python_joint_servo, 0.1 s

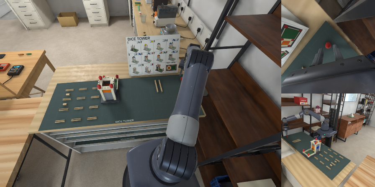R joints 33 72 36 0 71 5, 606 -349 66, 0 0 -100, -61 -80 0, 35. Torso joints 530. Base. Camera 14 135 747, 58 -14 -80, -23 -97 0
arm.servo_j([0.569, 1.261, 0.631, 0.000, 1.248, 0.081])
arm.gripper.move(0.035)
torso.move(0.530)
base.move(0.000, 0.000, 0.000)

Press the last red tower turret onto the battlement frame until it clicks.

arm.servo_j([0.569, 1.262, 0.636, 0.000, 1.239, 0.083])
